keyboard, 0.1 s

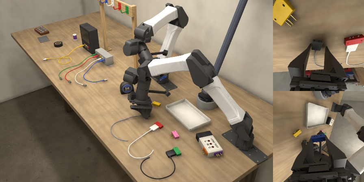R 101 740 1204, 42 63 -66, 59 -74 -32, 39. L 13 874 1082, -22 97 -8, 18 -4 -98, 46. Camera 888, -2 56 83, 100 4 0

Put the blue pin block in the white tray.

R> x10
